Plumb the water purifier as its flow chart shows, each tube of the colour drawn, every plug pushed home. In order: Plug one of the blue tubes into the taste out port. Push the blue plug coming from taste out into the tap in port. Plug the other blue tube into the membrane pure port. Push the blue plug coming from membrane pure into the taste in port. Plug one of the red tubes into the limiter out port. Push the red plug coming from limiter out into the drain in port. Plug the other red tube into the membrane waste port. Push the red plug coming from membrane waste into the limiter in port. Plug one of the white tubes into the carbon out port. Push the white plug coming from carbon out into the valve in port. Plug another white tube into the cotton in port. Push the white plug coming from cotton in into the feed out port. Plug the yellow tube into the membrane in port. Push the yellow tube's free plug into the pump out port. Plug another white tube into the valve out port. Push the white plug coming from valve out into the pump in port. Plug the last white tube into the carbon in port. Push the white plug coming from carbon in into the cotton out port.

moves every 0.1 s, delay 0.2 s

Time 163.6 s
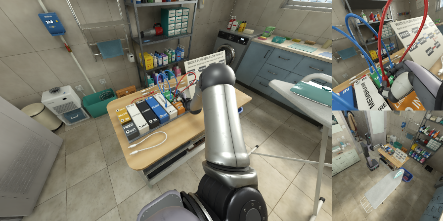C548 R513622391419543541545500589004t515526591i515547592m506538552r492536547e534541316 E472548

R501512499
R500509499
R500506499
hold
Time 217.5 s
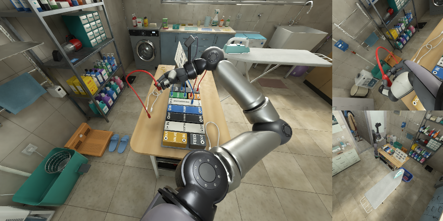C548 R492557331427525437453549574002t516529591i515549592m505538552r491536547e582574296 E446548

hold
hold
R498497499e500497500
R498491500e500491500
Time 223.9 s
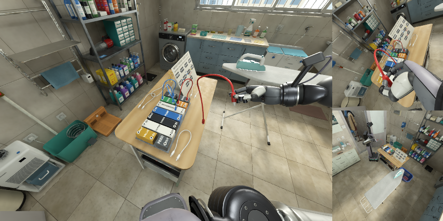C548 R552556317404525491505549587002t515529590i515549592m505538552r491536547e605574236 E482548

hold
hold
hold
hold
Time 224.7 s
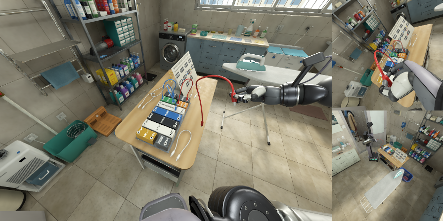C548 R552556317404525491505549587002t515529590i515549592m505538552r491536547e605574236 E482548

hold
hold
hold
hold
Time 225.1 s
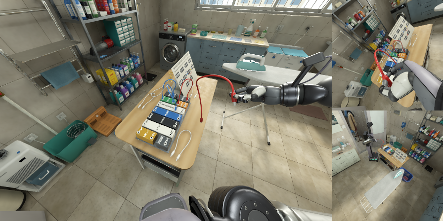C548 R552556317404525491505549587002t515528591i515549592m505538552r491536547e605574236 E482548

hold
hold
hold
hold
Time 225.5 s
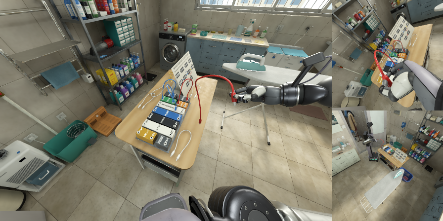C548 R552556317404525491505549587002t515528591i515549592m505538552r491536547e605574236 E482548

hold
hold
hold
hold
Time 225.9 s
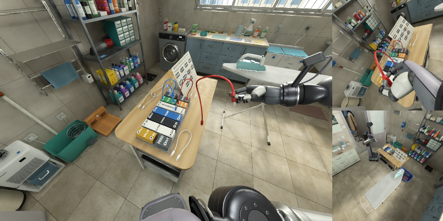C548 R552556317404525491505549587002t515528591i515549592m505538552r491536547e605574236 E482548

hold
hold
hold
hold
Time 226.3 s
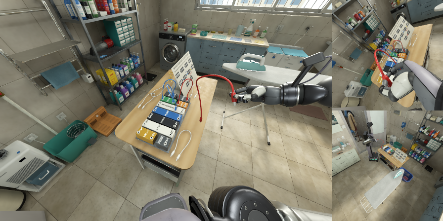C548 R552556317404525491505549587002t515528591i515549592m505538552r491536547e605574236 E482548

hold
hold
hold
hold
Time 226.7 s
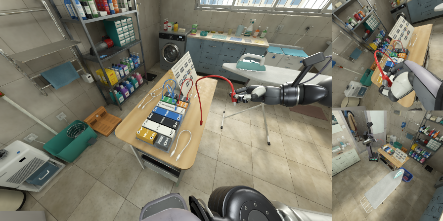C548 R552556317404525491505549587002t515528591i515549592m505538552r491536547e605574236 E482548

hold
hold
R497500508500501500500
R496500517500503501500
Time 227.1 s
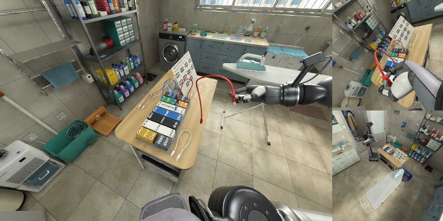C548 R552556317404525491505549587002t515528591i515549592m505538552r491536547e605574236 E482548

R493500533500506502500
R491501547500509503500
R489501557500511503500
R488501562500512503500
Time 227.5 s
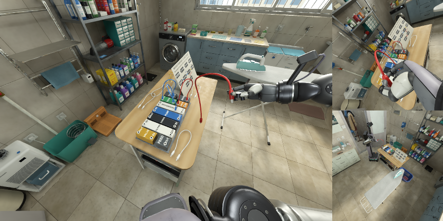C548 R551556322403524494507549587002t515528591i515549592m505538552r491536547e606573240 E482548

R487501564500512503500
R487501565501512503500
R487502565501513503500
R487502564501513504500
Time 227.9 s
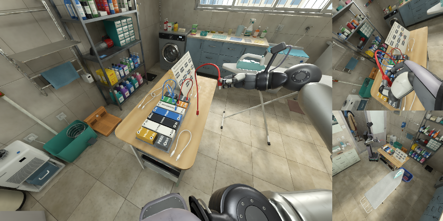C548 R548557342402521506516549585002t515528591i515548591m505538552r491536547e606570254 E482548

R488507558502512503500
R489513551502511503500
R492528537504510502500
R494541523505508501500
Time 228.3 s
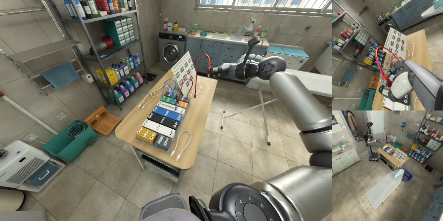C548 R544558364403517519525550583002t515528591i515548591m505538552r491536547e602570270 E482548

R497555511506507500500
R499562503507505500500
R500565499507505499500
R500566498507504499500
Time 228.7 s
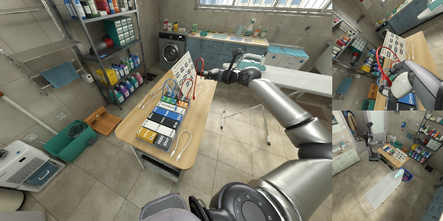C548 R542570375405514529533546583002t515528591i515548591m505538552r491536547e601571273 E482548

R499566498506504499500
R498566499506504499500
R498566500507504499500
R497564501507504498500
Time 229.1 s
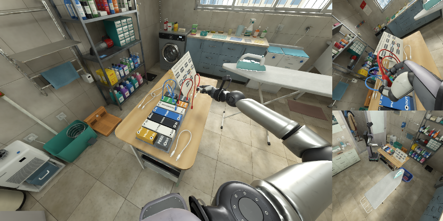C548 R542593375407512535537539584002t515528591i515548591m505538552r491536547e602572271 E482548

R493559504508503497500
R489552509509502496500
R484545514511501495500
R482540518511500495500
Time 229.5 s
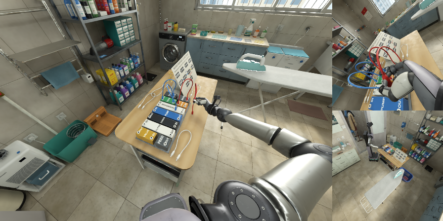C548 R541615376409511540541532585002t515528591i515548591m505538552r491536547e600576276 E482548

R480537520512499495500
R479535521512499495500
R479535520512499494500
R481532519511499494500e469529524
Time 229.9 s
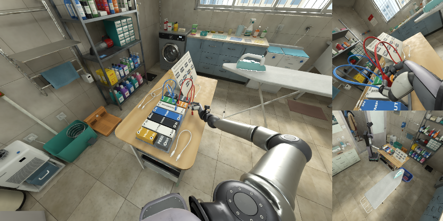C548 R536630381410510542543518589002t515528591i515548591m505538552r491536547e593583286 E482548

R485526515509499495500
R489518511506500497500
R494509506
R497503502
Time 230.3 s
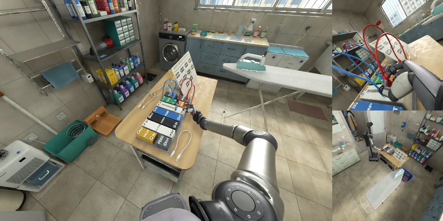C548 R529641388409511541542503591002t515528591i515548591m505538552r491536547e583593295 E482548

hold
hold
R499499499
hold
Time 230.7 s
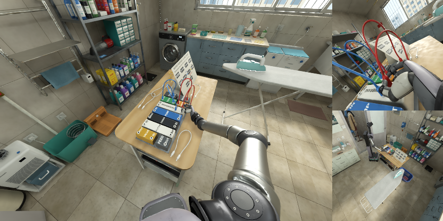C548 R528644390410511542542500591002t515528591i515548591m505538552r491536547e580595297 E482548

hold
R499499498
hold
R500499498
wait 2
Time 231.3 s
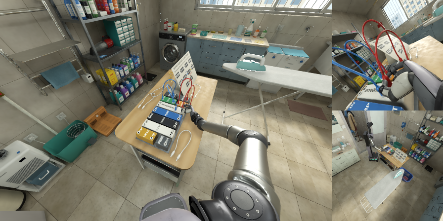C548 R528644389410511542542500591002t515528591i515548591m505538552r491536547e580595297 E482548

hold
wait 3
Rt500516492
hold
hold
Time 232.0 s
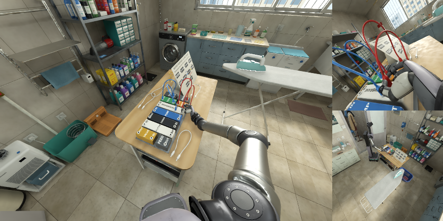C548 R528644389410511542542500591002t515528591i515548591m505538552r491536547e580595297 E482548

hold
hold
hold
hold
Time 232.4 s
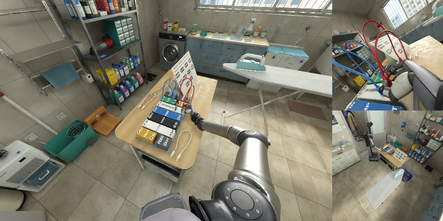C548 R528644389410511542542500591002t514528591i515549591m505538552r491536547e580595297 E482548

hold
hold
hold
hold
hold
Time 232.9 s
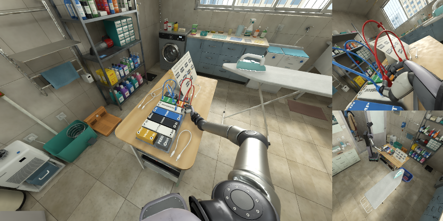C548 R528644389410511542542500591002t514528591i515549591m505538552r491536547e580595297 E482548

hold
hold
hold
hold
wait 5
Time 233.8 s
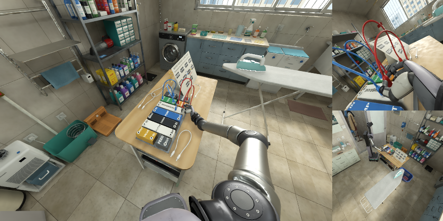C548 R528644389410511542542500591002t514528591i515549591m505538552r491536547e580595297 E482548

hold
hold
hold
hold
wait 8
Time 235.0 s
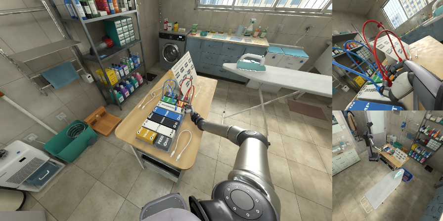C548 R528644389410511542542500591002t514528591i515549592m505538552r491536547e580595297 E482548

hold
hold
hold
hold
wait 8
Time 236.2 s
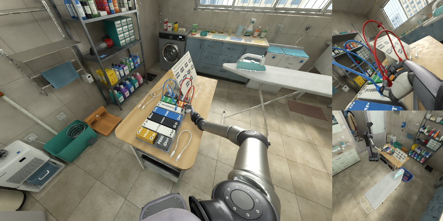C548 R528644389410511542542500591002t514528591i515549592m505538552r491536547e580595297 E482548

Rt503516491
hold
hold
hold
hold
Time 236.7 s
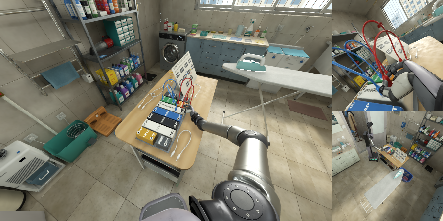C548 R528644389410511542542500591002t515528590i515549591m505538552r491536547e580595297 E482548

hold
R499504499504500500500
R499509498507500500500
R499513497507500500500
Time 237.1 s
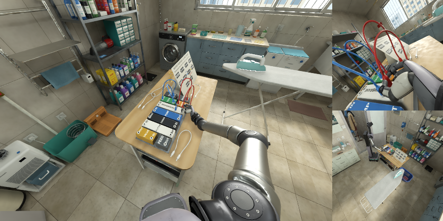C548 R528644389410511542542500591002t515528590i515549591m505538552r491536547e580595297 E482548

R499511498506500501500
R500509498
R499506499
hold
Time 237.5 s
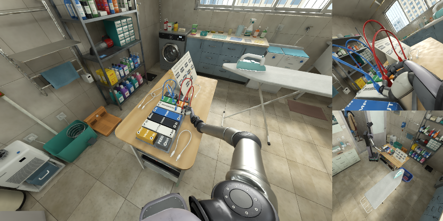C548 R528648389410507543542494590002t515528590i515549591m505538552r491536547e577599298 E482548

R499502499
hold
hold
hold
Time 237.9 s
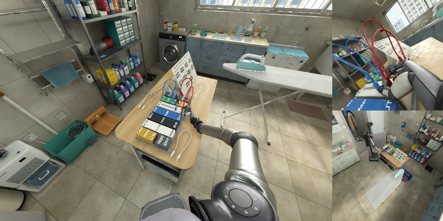C548 R528649389410506543542493590002t515528590i515548591m505538552r491536547e576600298 E482548

hold
hold
R500500499498500495500t500513494i503485490
R500500499495500490500t500511495i503487491
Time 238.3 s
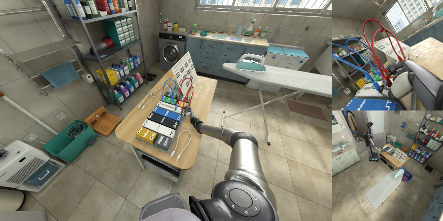C548 R528649389410506543542493590002t515528590i515548591m505538552r491536547e576600298 E482548

R500500499493501485500t500510496i503488492
R500500499492500483500t499509496i502489492
R500500499491500482500i502489493
R500500499491500482500t500508496i502490493
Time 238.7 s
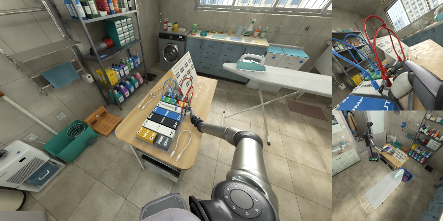C548 R528649389411518543542493590003t515528591i515548591m505538552r491536547e578598298 E482548

R500498499492500483500t499509497i498491495
R499498500493500485500i496493495
R499499500496499490500
Rt500509496
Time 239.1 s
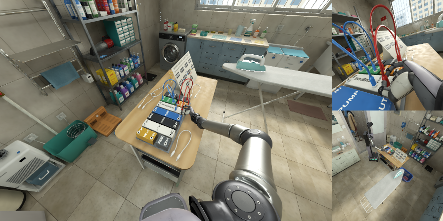C548 R529650389417540540541494591004t515526591i517548591m505538552r491536547e582593297 E482548

R499501498499500498500
hold
hold
hold
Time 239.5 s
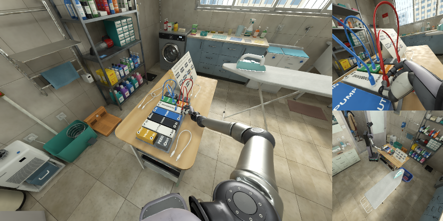C548 R529650389420547538540494591004t515527591i515549591m505538552r491536547e583591297 E482548

hold
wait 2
R499503499501500499500t500510495i502490494
R499505499503500499500t501513494i503488493
R499506499504500498500
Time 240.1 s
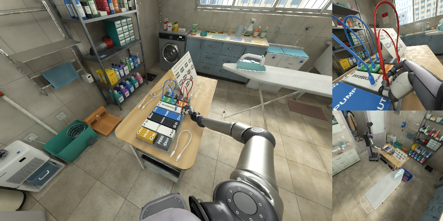C548 R529650389420547538540494591004t515527591i515549591m505538552r491536547e583590297 E482548

R499506498504500498500
R499506498503500498500
R498505499503500499500t499513493
hold
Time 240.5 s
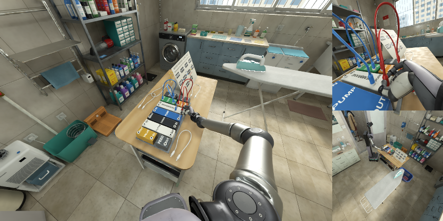C548 R529651389421547540540489591003t516527591i515549591m505538552r491536547e582591297 E482548

hold
hold
hold
R499501499
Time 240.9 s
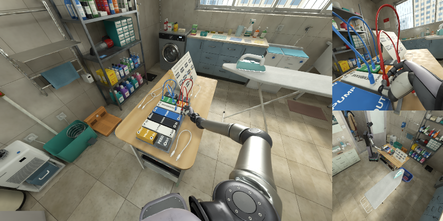C548 R528651389422546541540486591003t516528591i515549591m505538552r491536547e582592298 E482548

R500499499t499510495i502490495
R500498499500500500500t500504499i501496499
Rt500499500i500501500
Rt500498500i500502500
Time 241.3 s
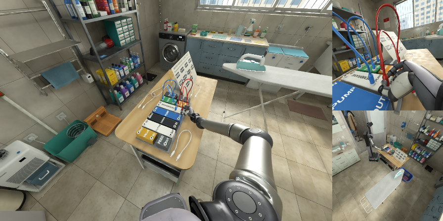C548 R529651389422547541540487591003t516527591i515549591m505538552r491536547e582592297 E482548

Rt500496499i500503499
Rt500495501i499504500
Rt499497500i499505500m500499504r500499504
Rm500498506r500498505
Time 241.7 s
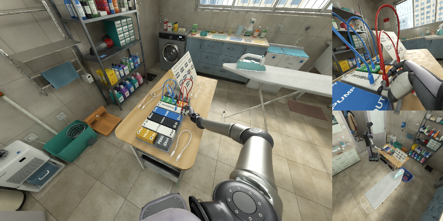C548 R529651389422547541540487591008t517524591i515552591m505538552r491536547e582591297 E482548

Rt498498499i500504500m500499507r500498506
R504496497m500500505r500499504
R508494495m500501504r500500503
R513491493
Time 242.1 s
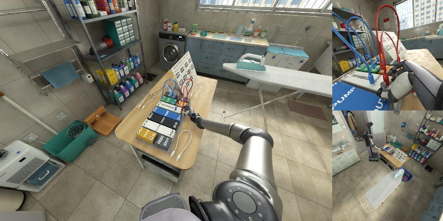C548 R529651389422547541540487591013t515521591i514557591m505536559r491534553e582592297 E482548

R513491493r500500501
R509493495
hold
hold
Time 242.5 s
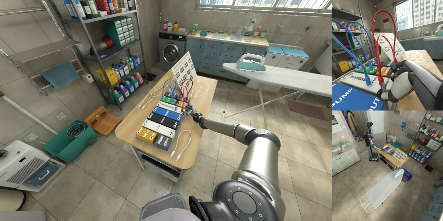C548 R533648387422546541540486591015t515521590i515558591m505537562r491534555e585590295 E482548

hold
R499501501494500501500
R498503502489500501500
R495504504484501502500
R492504506484501502500
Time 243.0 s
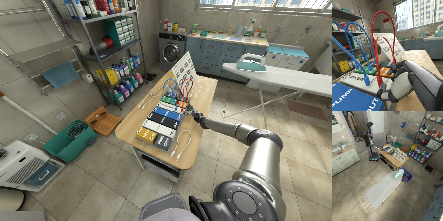C548 R533648387422547541540488591015t515521590i515558591m505537562r491534555e586589294 E482548

R488503506
R487502506
R490501504
hold
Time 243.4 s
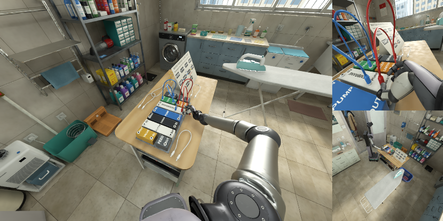C548 R531650388421551533541505591015t515521590i515558591m505537562r491534555e584587297 E482548

hold
Rt500504500i500496500
Rt500505500i500495500
Ri500495500
